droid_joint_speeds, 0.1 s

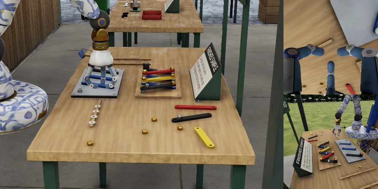R joints -31 21 4 120 -2 39 -11, 380 221 923, 0 1 -100, 68 73 1, 34, tips 0 -25 132, 21 12 132, -22 13 132. Torso joints 538. Base. Camera 1043 -1329 1491, -29 90 -34, 95 31 0

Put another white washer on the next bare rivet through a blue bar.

[0.30, -0.08, -0.05, 0.24, 0.03, -0.17, -0.36, 0.76, 0.000, 0.000, 0.000, 0.000, 0.000, 0.000, 0.000, 0.000, 0.000, 0.000, 0.000, 0.000, 0.00]
